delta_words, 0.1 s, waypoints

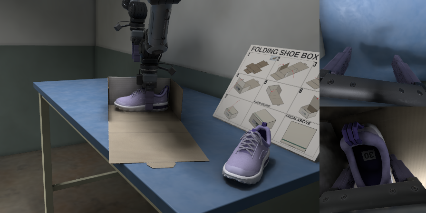R -31 304 1147, 0 100 0, 16 0 -99, 75. L -100 161 1421, 0 100 0, -16 0 99, 94. Base. Camera 328, 1 26 97, 100 -5 0

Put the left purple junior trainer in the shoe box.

R up 1 tipaway 0 open 9 L right 0 tipaway 0 B500500500
